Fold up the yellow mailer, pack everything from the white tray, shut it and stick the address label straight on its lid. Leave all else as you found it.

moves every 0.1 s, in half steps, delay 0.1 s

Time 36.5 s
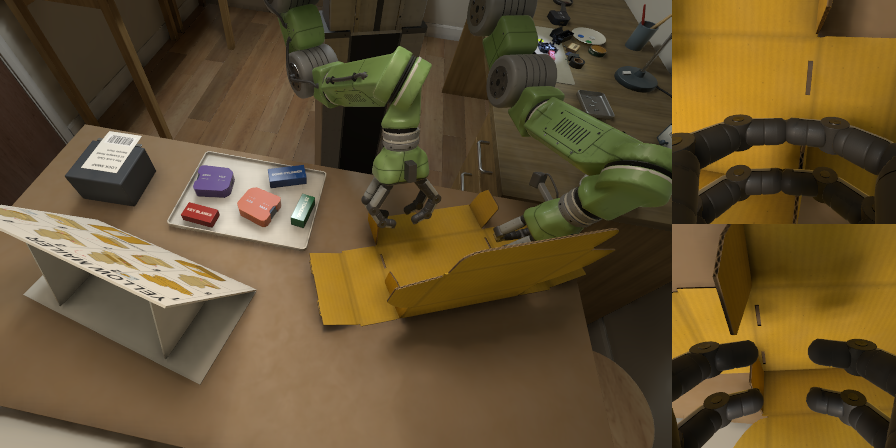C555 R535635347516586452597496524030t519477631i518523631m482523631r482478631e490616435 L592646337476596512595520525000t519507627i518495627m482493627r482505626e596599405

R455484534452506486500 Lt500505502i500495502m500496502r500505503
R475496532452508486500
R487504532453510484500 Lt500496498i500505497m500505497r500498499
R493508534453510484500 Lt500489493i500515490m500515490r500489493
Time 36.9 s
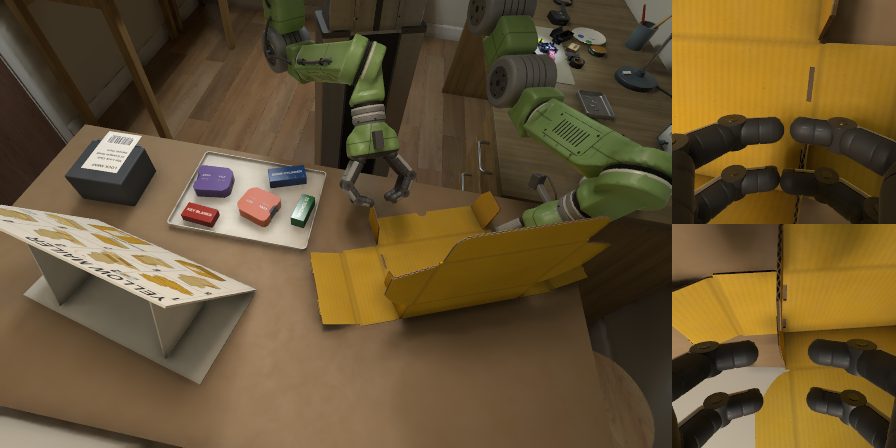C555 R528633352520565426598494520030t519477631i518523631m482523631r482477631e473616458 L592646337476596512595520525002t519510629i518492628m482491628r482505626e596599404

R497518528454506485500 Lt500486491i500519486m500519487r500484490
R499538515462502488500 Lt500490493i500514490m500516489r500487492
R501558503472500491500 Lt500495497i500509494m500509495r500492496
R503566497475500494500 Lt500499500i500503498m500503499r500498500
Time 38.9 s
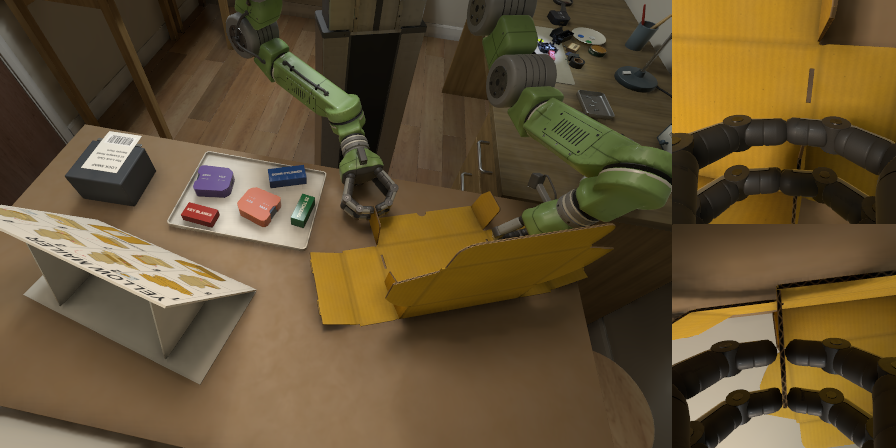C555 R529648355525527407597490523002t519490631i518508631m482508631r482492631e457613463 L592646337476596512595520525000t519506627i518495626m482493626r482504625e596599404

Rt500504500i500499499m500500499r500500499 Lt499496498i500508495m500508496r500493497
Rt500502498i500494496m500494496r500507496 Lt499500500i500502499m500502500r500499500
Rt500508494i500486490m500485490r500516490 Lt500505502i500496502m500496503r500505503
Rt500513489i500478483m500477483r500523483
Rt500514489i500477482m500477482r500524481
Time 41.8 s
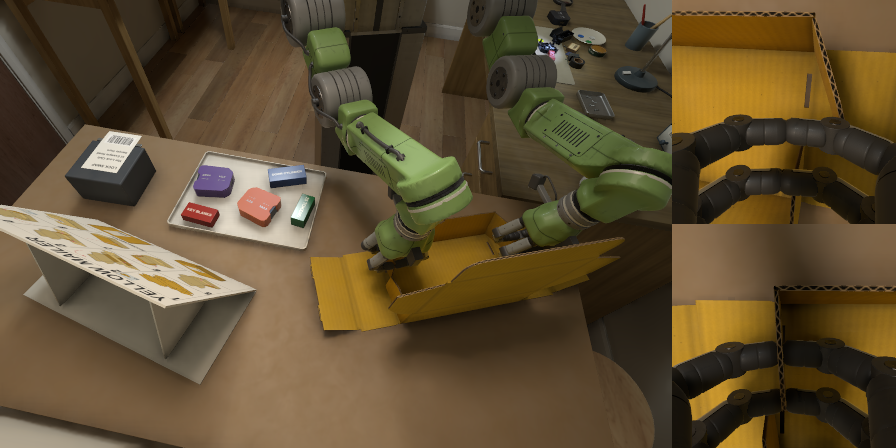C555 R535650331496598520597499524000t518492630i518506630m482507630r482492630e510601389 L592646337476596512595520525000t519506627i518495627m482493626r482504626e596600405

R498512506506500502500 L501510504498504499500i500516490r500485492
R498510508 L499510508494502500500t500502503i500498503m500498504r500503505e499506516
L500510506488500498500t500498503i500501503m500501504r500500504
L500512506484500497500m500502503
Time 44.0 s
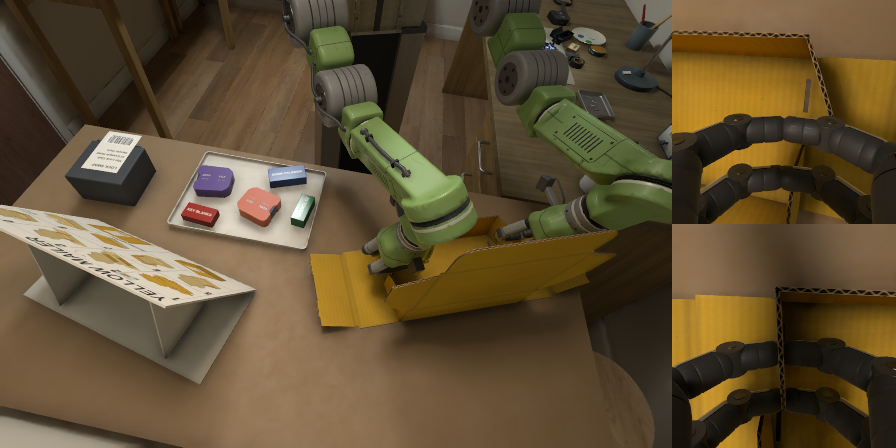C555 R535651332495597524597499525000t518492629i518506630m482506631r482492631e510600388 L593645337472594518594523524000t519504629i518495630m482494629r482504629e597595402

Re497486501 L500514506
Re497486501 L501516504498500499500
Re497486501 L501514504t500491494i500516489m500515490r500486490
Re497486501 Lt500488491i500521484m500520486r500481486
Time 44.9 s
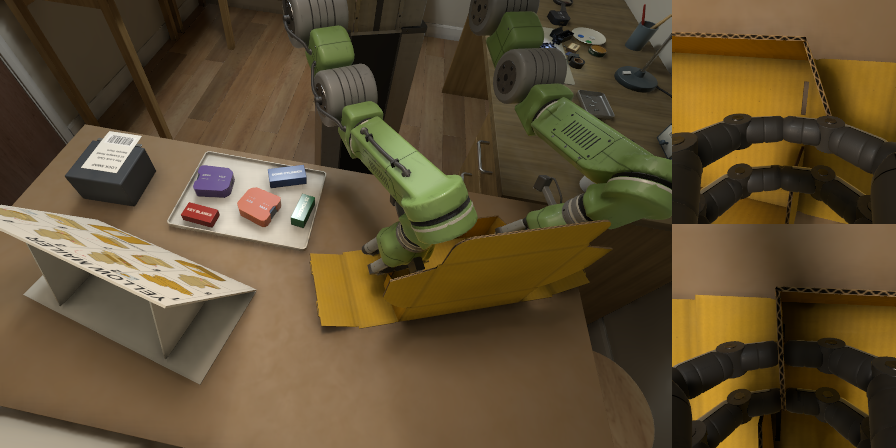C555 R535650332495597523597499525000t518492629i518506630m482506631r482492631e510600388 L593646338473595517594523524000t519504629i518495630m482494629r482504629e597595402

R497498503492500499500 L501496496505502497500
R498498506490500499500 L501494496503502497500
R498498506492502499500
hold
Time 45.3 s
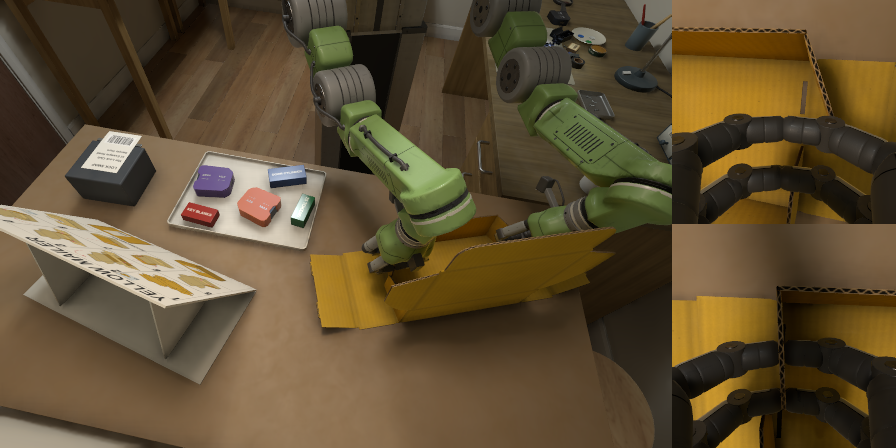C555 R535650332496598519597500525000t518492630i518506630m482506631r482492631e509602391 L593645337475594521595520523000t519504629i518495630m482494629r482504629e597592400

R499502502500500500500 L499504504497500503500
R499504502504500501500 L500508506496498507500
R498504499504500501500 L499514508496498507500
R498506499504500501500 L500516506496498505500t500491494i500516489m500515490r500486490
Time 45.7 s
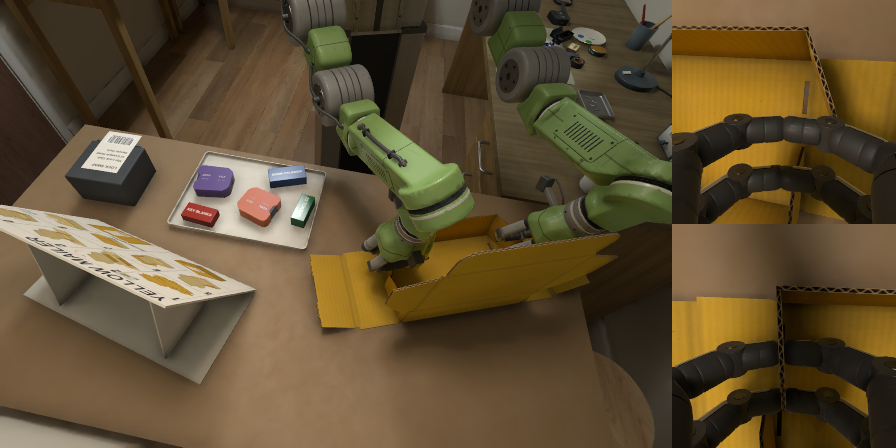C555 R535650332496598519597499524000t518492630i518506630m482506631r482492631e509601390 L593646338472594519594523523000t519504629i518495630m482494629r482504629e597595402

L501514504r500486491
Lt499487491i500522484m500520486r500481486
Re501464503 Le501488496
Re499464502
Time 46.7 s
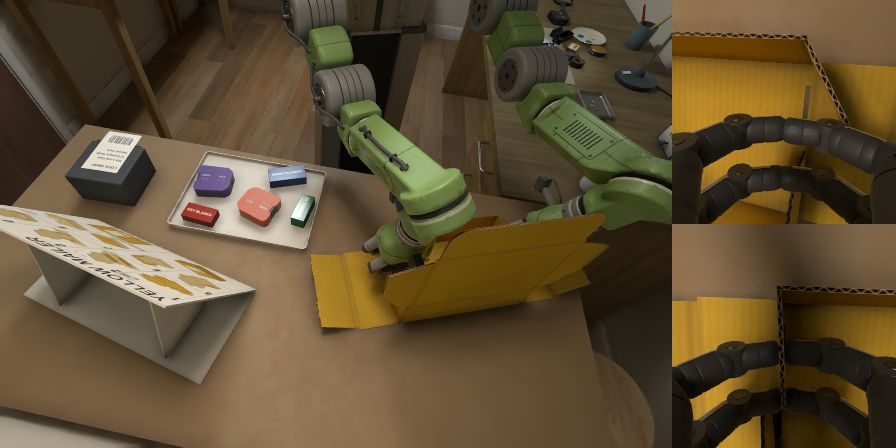C555 R535650332496598521597499524000t518492630i518506630m482506631r482492631e510601389 L593647338470594517594525524000t518504630i518495630m482494629r482504629e598594403

R501504498506500502500 L500492494512500502500
R499504497506500502500e504484489 L501490492516502503500e504482476
R498504499506500502500e504482487 L503488491516502503500t501487491
R498504499506500502500e504484487 L503490491516500503500
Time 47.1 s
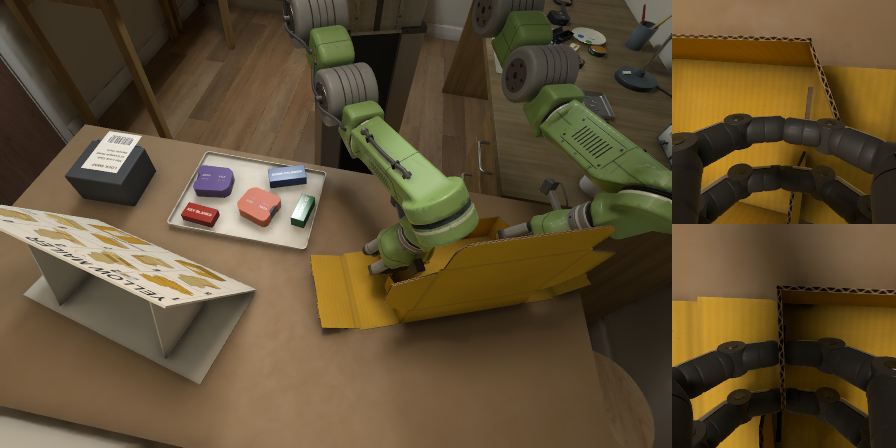C555 R535650331495597525597499524000t518492630i518506631m482506631r482492631e510598387 L593645337469591526593525526000t518504630i518495630m482494629r482504629e599590396

hold
hold
hold
L499500502t500489492i500519486m500518488r500483488
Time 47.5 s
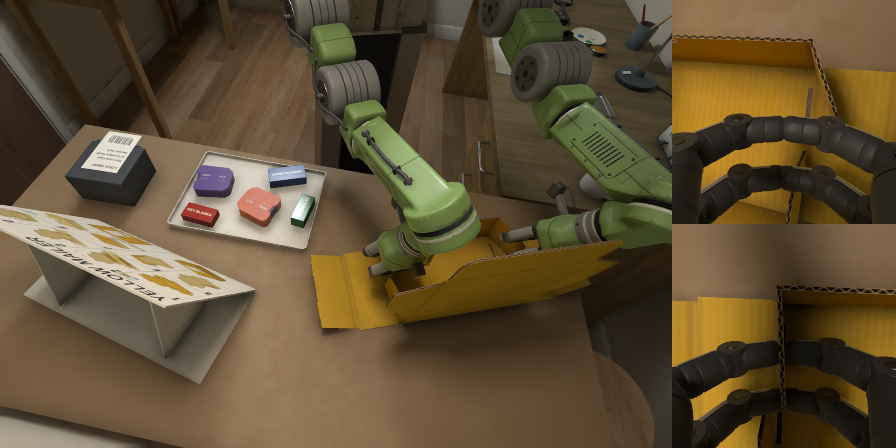C555 R535650331494596527597499524000t518492630i518506631m482506631r482492631e511597386 L593644336468590530593524527000t519504630i518495630m482494629r482504629e599587393

L501500503t500494495i500513491m500512492r500489493
Ri499480486m499478480r499523482 L508502502494498504500t500498498i500506496m500506497r500495497
L513504504489496509500t500502500i500501499m500501500r500501500
L519504506488496511500m500500499
L519506506488496511500
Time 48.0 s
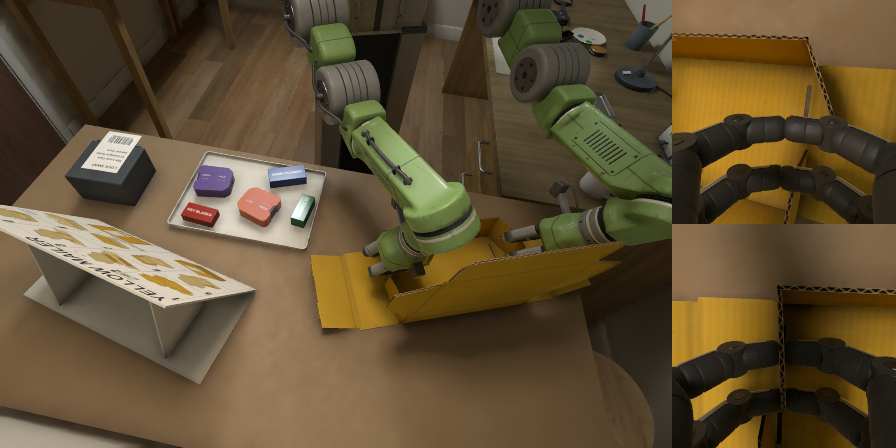C555 R535650331494596527597499524000t518492630i518506631m482506630r482492631e511597386 L594644336464590525592529527000t519507630i518494630m482492630r482505629e601590397

L513508506487498506500i500501498
L501510509489500503500
L498510508492500499500
L498510508494500500500
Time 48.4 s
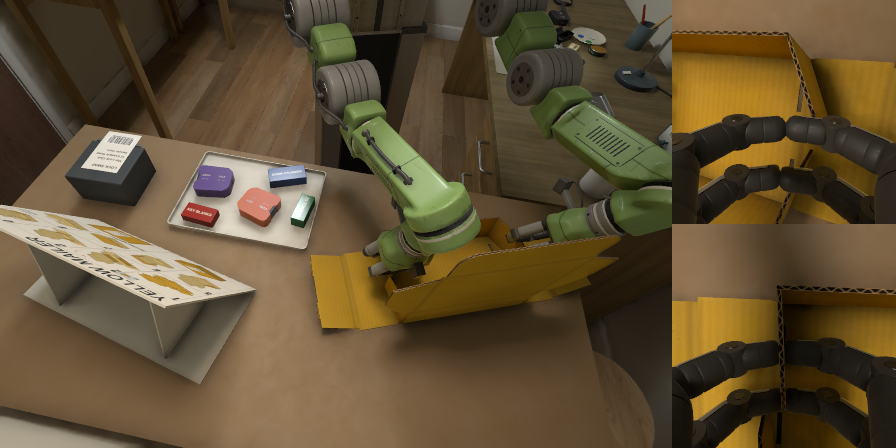C555 R535650331494596527597499524000t518492630i518506631m482506630r482492631e511597386 L596645337461590517590534526000t519507630i518494630m482491630r482504628e602595401

L498510506i500502499
L499510504
Lt500494497i500510495m500510495r500493497
Lt500489493i500517488m500518488r500486491
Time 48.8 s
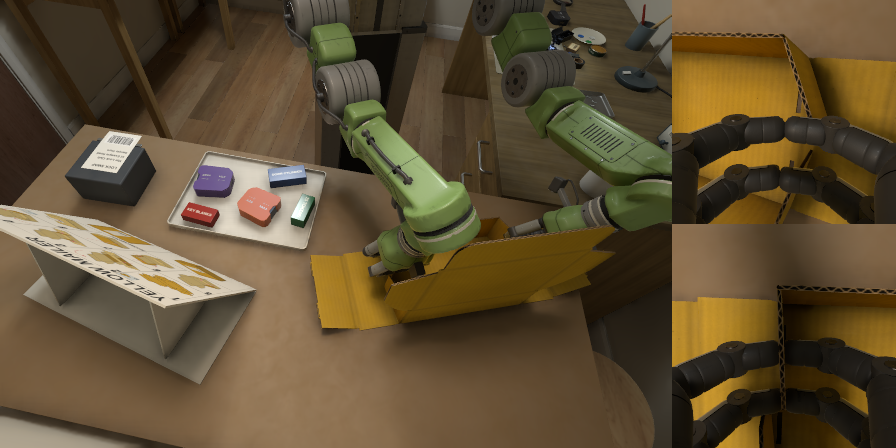C555 R535650331494596526597499524000t518492630i518506631m482506630r482492631e511597386 L596646337461591515590535525000t519506629i518494630m482491630r482504628e602596403

L497508503t500487492i500521485m500521485r500482488
Lm500520486
hold
hold
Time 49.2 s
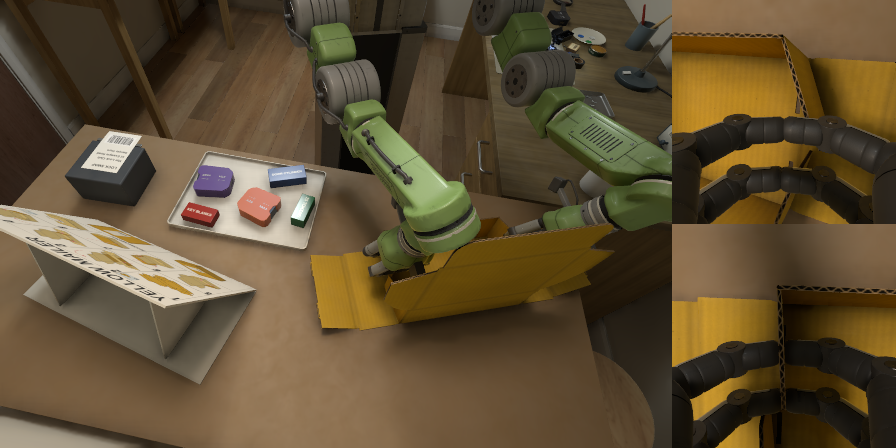C555 R535650331494596526597499524000t518492630i518506631m482506630r482492631e511597386 L596646337461591514590535525000t519505628i518495629m482493628r482504628e602596403

Lm500520487
Lt499487492i500521485r500481487
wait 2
Lr500481487
Lm500521487
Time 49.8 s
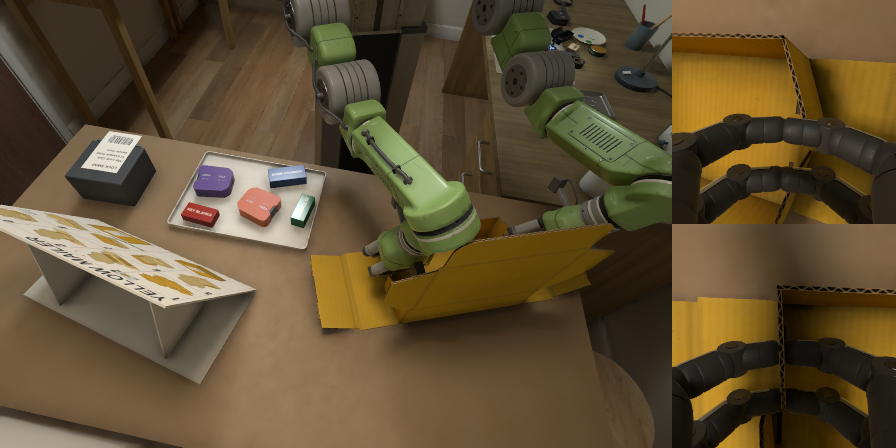C555 R535650331494596526597499524000t518492630i518506631m482506630r482492631e511597386 L596646337461591514590535525000t518504629i518495630m482493629r482504628e602596403

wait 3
Rt500507496i499487492m499485489r499515490
Rt500501500i500497499m500497499r500503499
Rt500499500i500501500m500501500r500499500
Rt500498500
R499504502t500498500i500502500m500502500r500498500
Rt500497500i500502500m500502500r500498500
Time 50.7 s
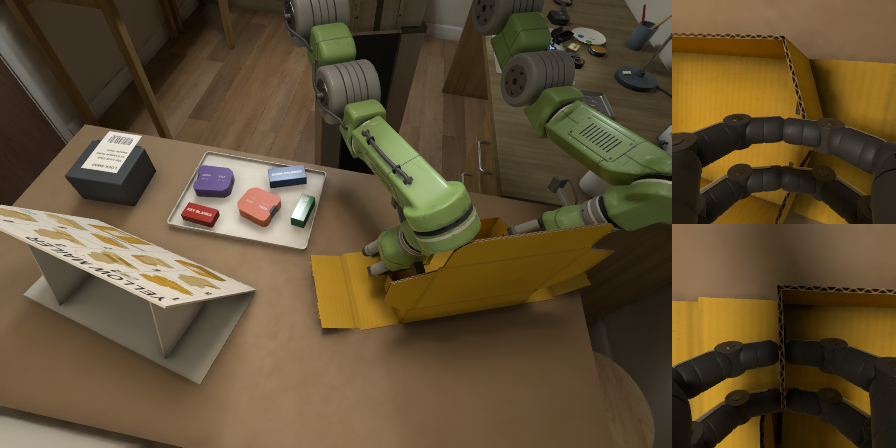C555 R535651331494596527597499524002t518490631i518508631m482508631r482490631e511597386 L596646337461591514590535525000t518504629i518494630m482494629r482504629e602596403

Rt500493500i500509500m500509500r500493500
Rt500495500m500508500
Ri500506500m500506500
Rm500502500r500498500
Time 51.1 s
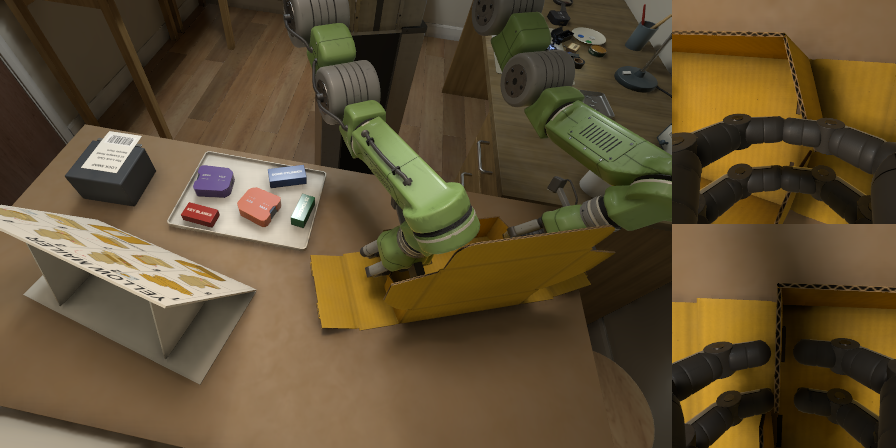C555 R535651331494596527597499524015t518484631i518516631m482516631r482484631e511597386 L596646337461591515590535525000t518504629i518494630m482494629r482504629e602596403

hold
hold
R498486499t500496500i500503500m500504500r500497500
R494450498499500497500t500491500i500509500m500509500r500491500
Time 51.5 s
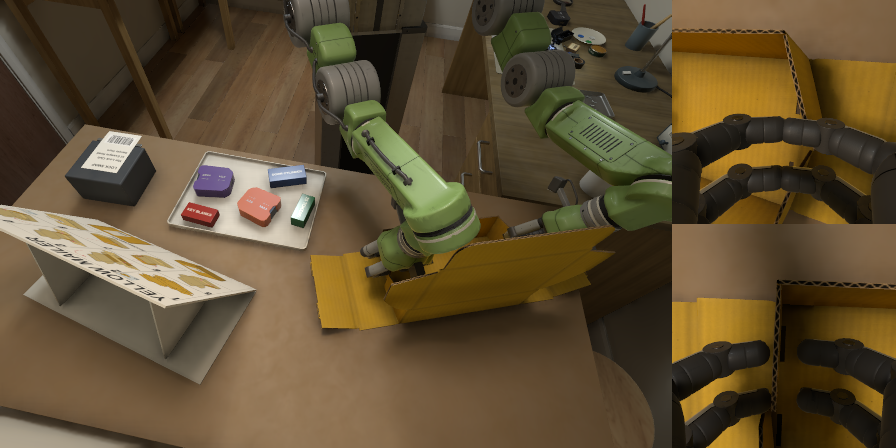C555 R535650331494596527597499525017t518483631i518517631m482517631r482483631e511596386 L596646337461591515590535525000t518504629i518494630m482494629r482504629e602596403

R485428493496502492500t500486501i500514500m500514500r500486500
R465432484492506485500t500489501
R443456475487508477500
R421480464481510468500
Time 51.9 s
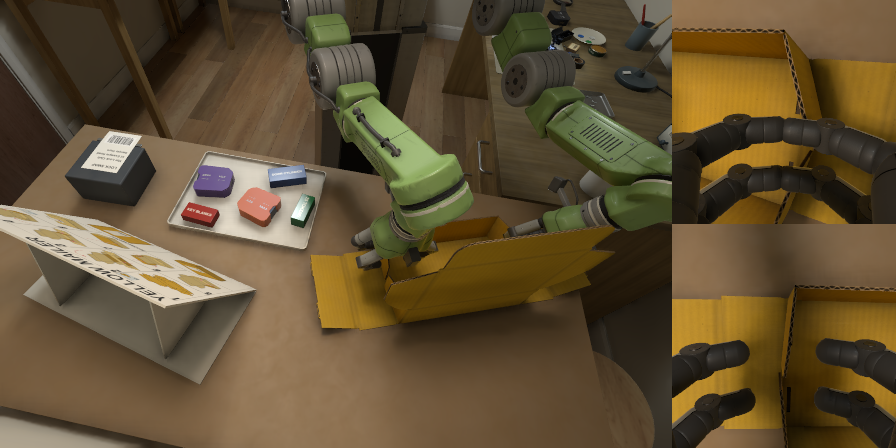C555 R529637328505598520597491522044t518470632i518530631m482530631r482470631e505591387 L596646337461591515590535525000t518504629i518494630m482494629r482504629e602596403

R410502460480510466500t500499499
R408518461483510469500
R413534469487508477500
R421552478492504487500
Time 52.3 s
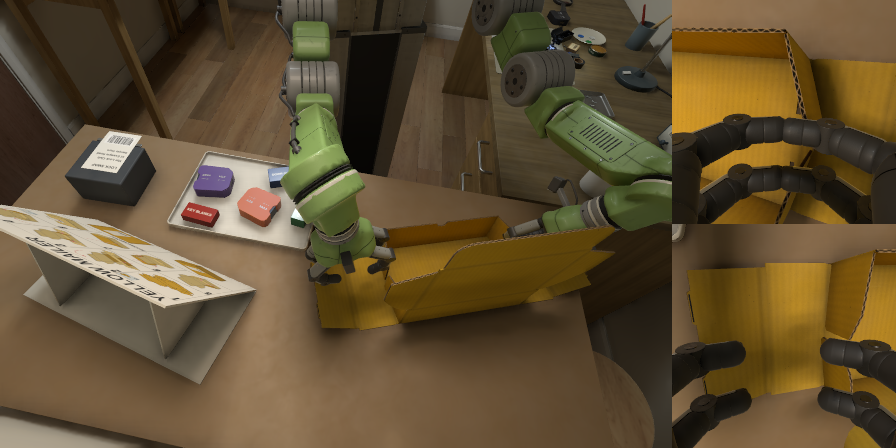C555 R512640319527596508594472517046t518469631i518530631m482531631r482469631e493601389 L596646337461591515590535525000t518504629i518494630m482494629r482504629e602596403

R437554486495502496500
R466532493
R490510499
hold
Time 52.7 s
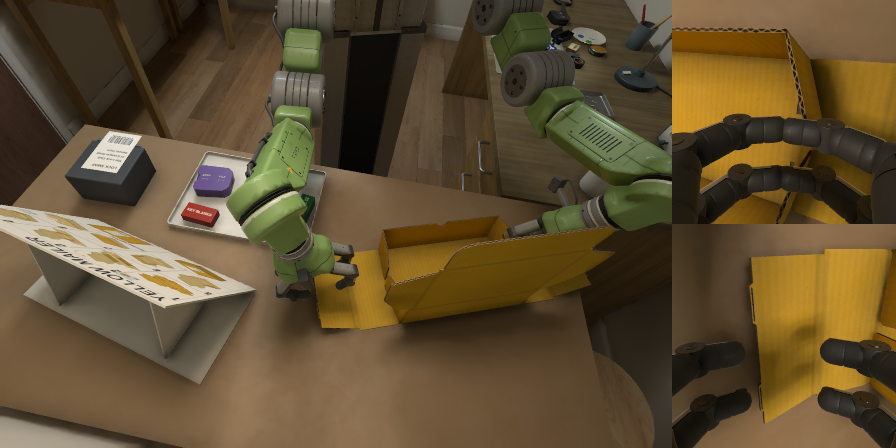C555 R503648317529596505594470517046t518469631i518530631m482531631r482469631e490605389 L596646337461591515590535525000t518504629i518494630m482494629r482504629e602596403

hold
hold
hold
R502498501
hold
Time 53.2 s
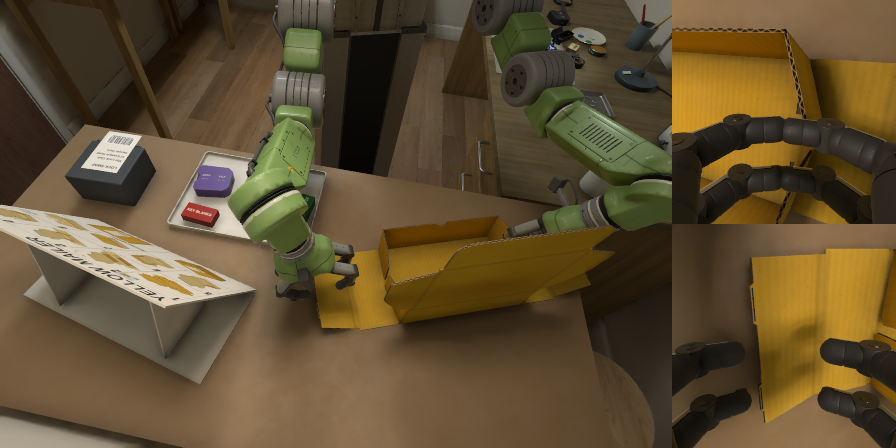C555 R503648317529596505594471517046t518469631i518530631m482531631r482469631e490605389 L596646337461591515590535525000t518504629i518494630m482494629r482504629e602596403

R502500501
hold
hold
R498536499e498524499
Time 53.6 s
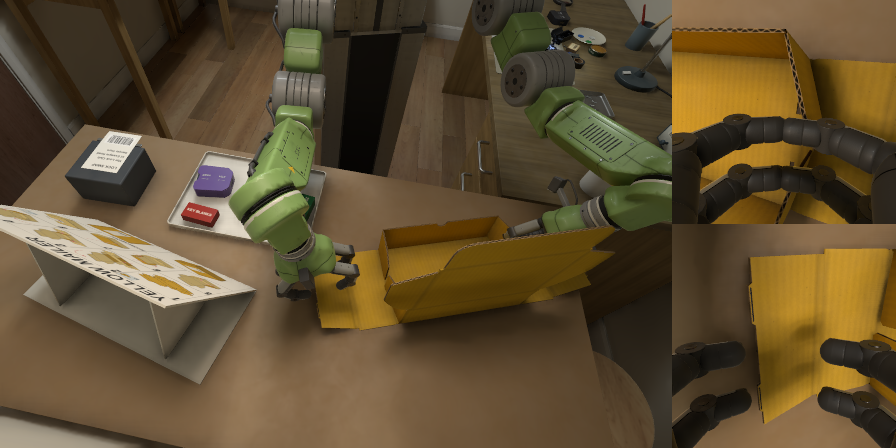C555 R503648317529596505594471517046t518469631i518530631m482531631r482469631e490605389 L596646337461591515590535525000t518504629i518494630m482494629r482504629e602596403

R498568499
R513564504
R532530504
R547508511
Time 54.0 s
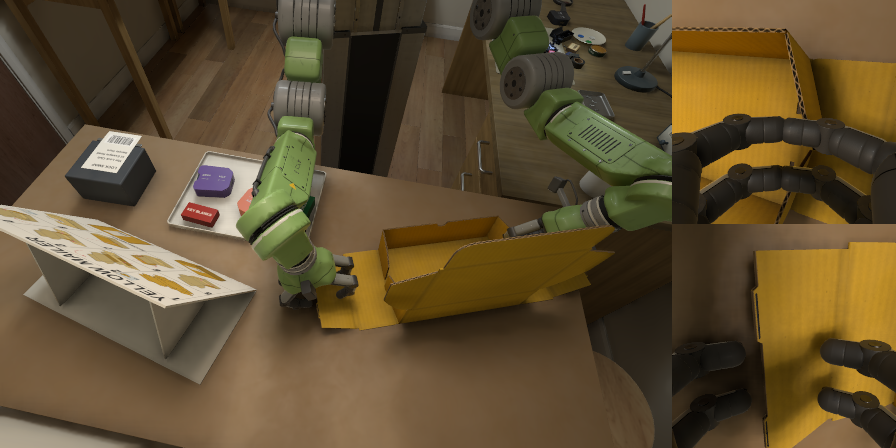C555 R506659318529596506594471517046t518469631i518531631m482531631r482469631e491610390 L596646337461591515590535525000t518504629i518494630m482494629r482504629e602597403

R553490511
R547462509499500502500
R542440507498500506500
R542430507498500508500
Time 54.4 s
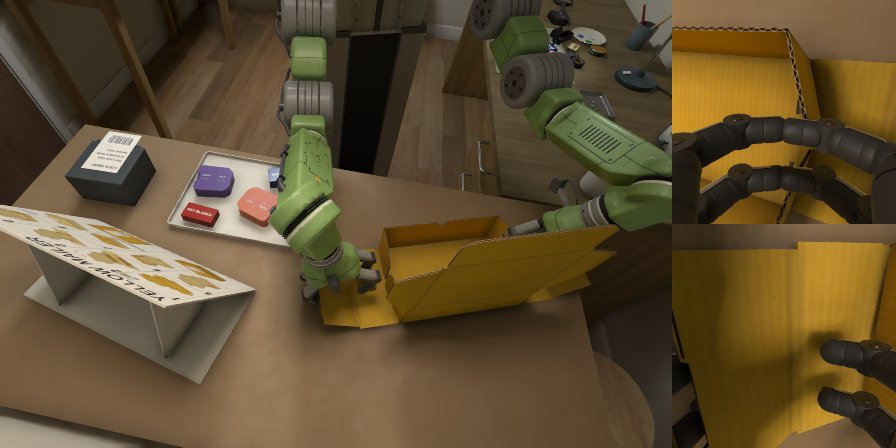C555 R516652320527596504595473517046t518469631i518531631m482531631r482469631e494610392 L596646337461591515590535525000t518504629i518494630m482494629r482504629e602597402

R546434509499500508500
R551440511500500506500
R559448511500500506500t500501500
R569460514500498506500r500501499
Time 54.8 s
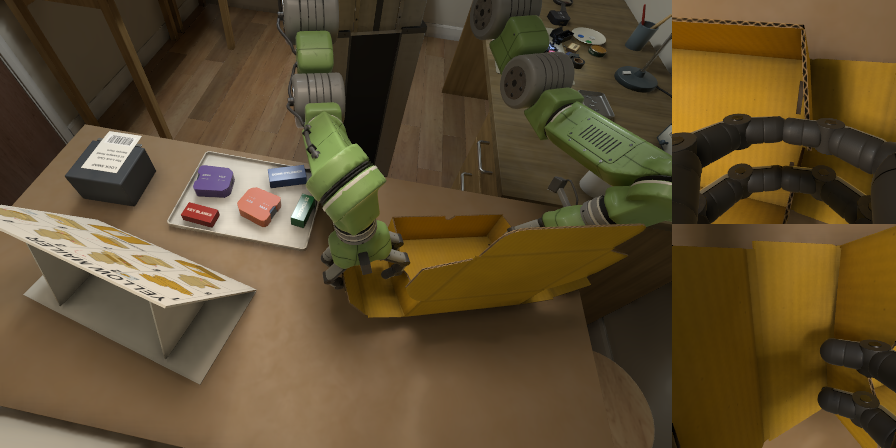C555 R525640321521598503596478517047t518468631i518531631m482531631r482467631e499605391 L596646337461591515590535525000t518504629i518494630m482494629r482504629e602597402

R575470514500498506500t500502500r500502499
R577484515500500506500
R575492514500500506500t500502500
R563498512500500506500r500502500
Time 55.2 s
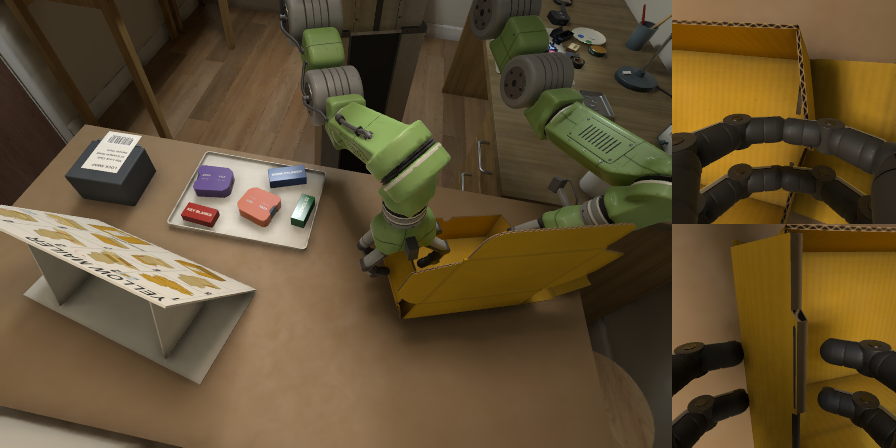C555 R541636324516599503597483518046t518468631i518531631m482531631r482468630e507602390 L596646337461591515590535525000t518504629i518494630m482494629r482504629e602597402

R547494509499500504500t500499502i500504503m500504503r500498503
R515464505t500496506i500506506m500506506r500494507
R484436499t500500504i500496499m500496499r500501500
R448432491500500500500t500503498i500489497m500488497r500501500
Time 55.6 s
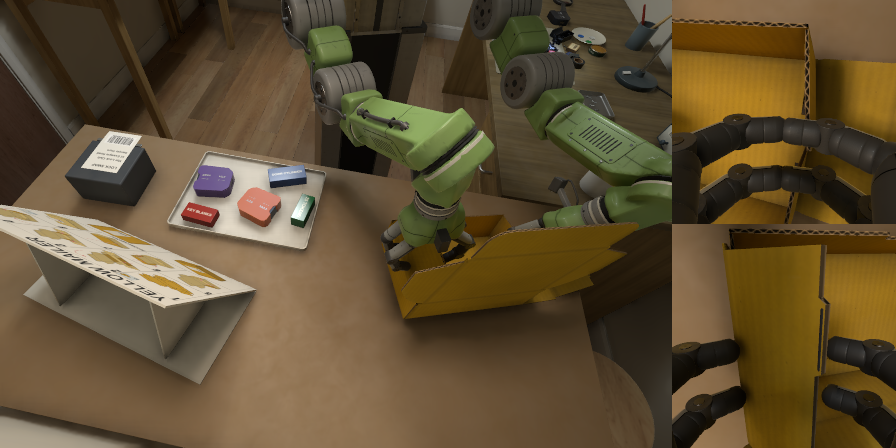C555 R545629325515599502597485518054t518464636i518534635m482534635r482464635e509597389 L596646337461591515590535525000t518504629i518494630m482494629r482504629e602597402

R422454487m500489496r500501500
R402478485t500501497i500492499m500492499
R392494481t500499500i500494499m500494499r500499501
R391506481t500498501i500494499m500494499
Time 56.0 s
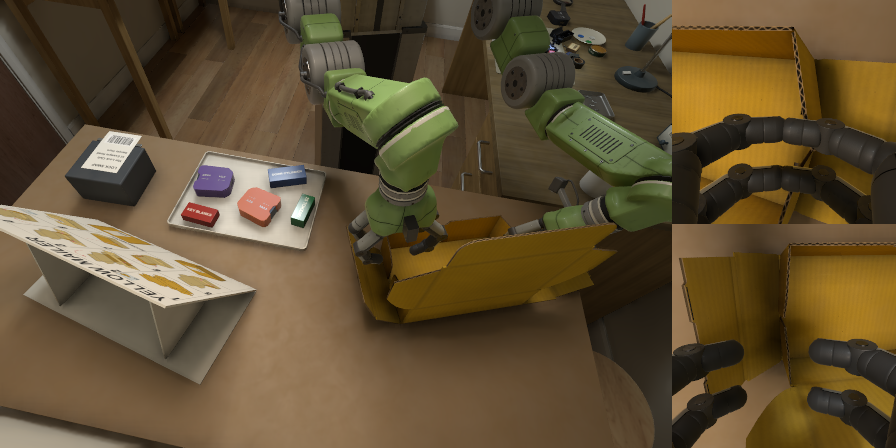C555 R526623322515599502597485518039t518467632i518522631m482522631r482465635e502590390 L596646337461591515590535525000t518504629i518494630m482494629r482504629e602597402

R393514480t500500501i500499499m500499499r500501499
R392522481t500509497i500489495m500490495r500514495
R400524484t500503497i500498500m500498500r500502497
R436514490t500507498i500499501r500504497
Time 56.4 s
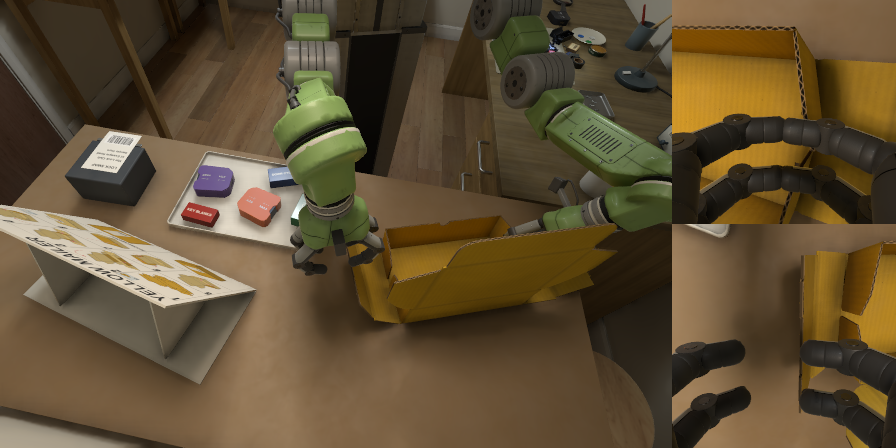C555 R504627318515599503597485518027t518472631i518514628m482514628r482473632e493590389 L596646337461591515590535525000t518504629i518494630m482494629r482504629e602597402

R476504496t500509500r500505499
Rt500512500r500512499
Rt500506497i500491496m500491496r500510496
Rt500510493i500481489m500481489r500518490
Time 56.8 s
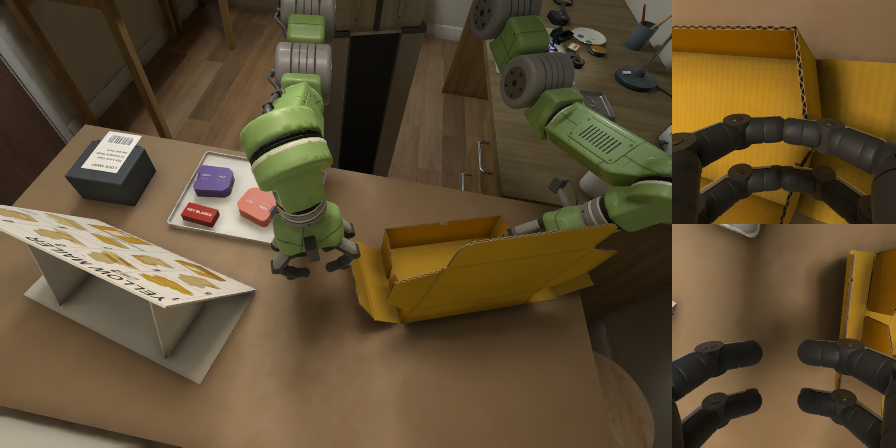C555 R501627317514599503597485518017t518482630i518515630m482515629r482480630e492591388 L596646337461591515590535525000t518504629i518494630m482494629r482504629e602597402

Rt500502501i500502501m500501501r500502501
Rt500501501i500502501m500501502r500503501
R494520500t500497504i500512506m500512506r500495505 L498510506500500500500i500521486
R483554501m500507503e494524506 Lm500519487r500481487
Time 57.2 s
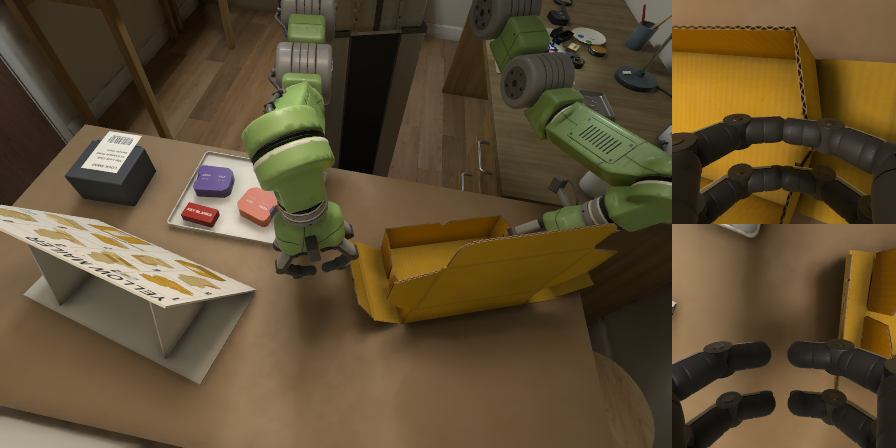C555 R501629317514599503597486518012t518484629i518512628m482511629r482486629e492592388 L596646337461591515590534525000t518504629i518494630m482494629r482504629e602597402

R481582500e493534515 L498512506498500499500t500488492
R491594501500502500500i500502501r500499501
R515574505499502497500 L498512506497500501500t501489492i500520486r500482487
R546532509500500494500 L498514506
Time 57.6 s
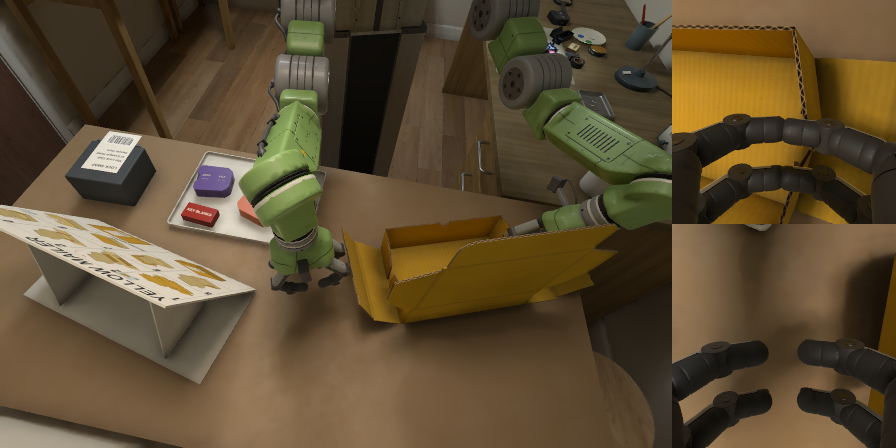C555 R500645317515599503597485517017t518483631i518516631m482516631r482484630e492599390 L596646337462592513591534525000t518504629i518494630m482494629r482504629e601598403

R565500513501500490500 L500514506
R573488514501500490500 Lt500489493i500520487r500482488
R577486515501500484500 L500514506499500502500
R587478516503500478500
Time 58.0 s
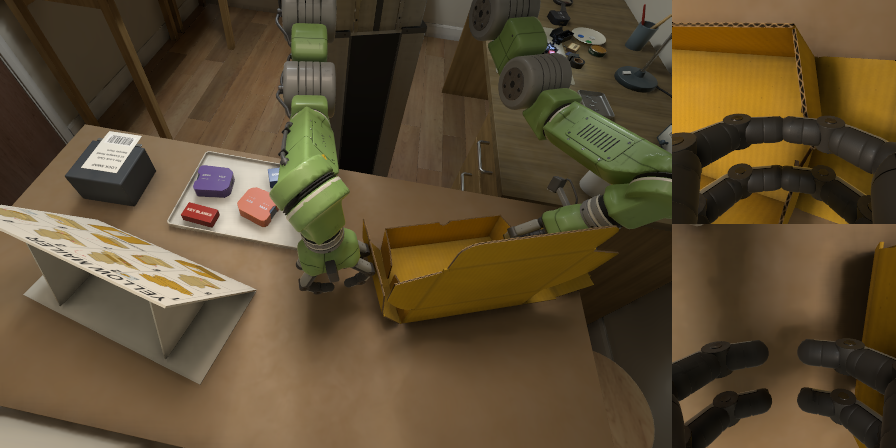C555 R514644319523597504596477517017t518483631i518516631m482516631r482483630e495601392 L596646337462592513591535524000t519504629i518494630m482494629r482504629e602598403

R591480517504500476500
R589488517505500478500
R573500516503500484500
R553504511
